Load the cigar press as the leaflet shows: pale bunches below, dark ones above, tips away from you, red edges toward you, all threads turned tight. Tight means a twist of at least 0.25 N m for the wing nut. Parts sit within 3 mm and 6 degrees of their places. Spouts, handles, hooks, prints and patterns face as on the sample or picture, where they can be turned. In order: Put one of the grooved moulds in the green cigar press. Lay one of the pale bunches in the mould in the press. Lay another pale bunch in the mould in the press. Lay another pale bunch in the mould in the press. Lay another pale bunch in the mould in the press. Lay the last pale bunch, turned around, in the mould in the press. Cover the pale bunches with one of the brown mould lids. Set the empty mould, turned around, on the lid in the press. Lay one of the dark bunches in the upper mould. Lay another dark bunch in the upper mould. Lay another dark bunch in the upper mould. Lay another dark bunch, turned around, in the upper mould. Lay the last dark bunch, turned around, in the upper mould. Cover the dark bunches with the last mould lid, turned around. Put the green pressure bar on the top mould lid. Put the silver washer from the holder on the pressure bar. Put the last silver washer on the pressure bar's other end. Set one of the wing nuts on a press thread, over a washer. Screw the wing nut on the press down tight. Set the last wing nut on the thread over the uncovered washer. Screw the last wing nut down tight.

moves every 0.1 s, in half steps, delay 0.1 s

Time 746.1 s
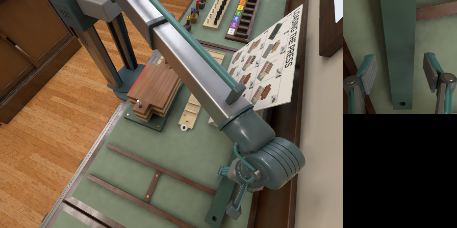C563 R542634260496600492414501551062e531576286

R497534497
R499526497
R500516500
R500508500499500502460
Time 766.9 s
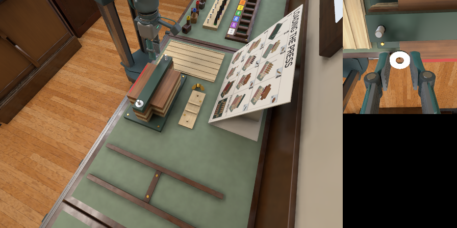C563 R482607373499600500462500408026e473552396

R546502513
R523502505
hold
hold
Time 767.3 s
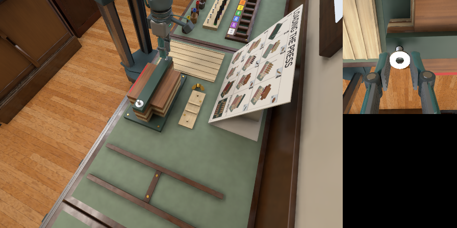C563 R490607374500600500462500408026e482552398

R500500500
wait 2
R500502500
R500504500
R499512502498500499500
R497518501
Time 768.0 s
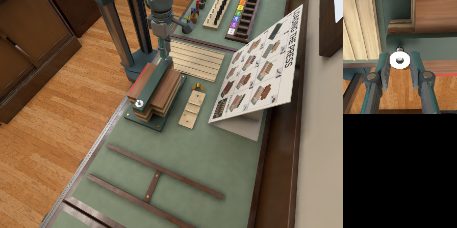C563 R490607374500600500462500408026e482553398

R497526501
R498530499
R500528500
R500524500
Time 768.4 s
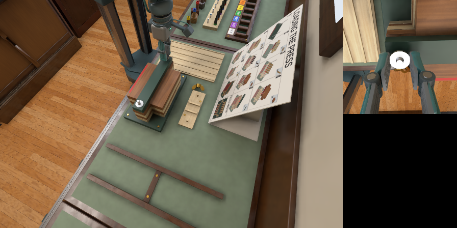C563 R490611375500600500462500408026e481556398

hold
R500508500500500500510
hold
hold
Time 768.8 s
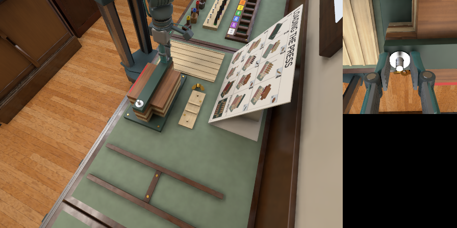C563 R490614375500600500462500408026e481558398

hold
R500498500
R500492500500502500500
R500482500499506496500
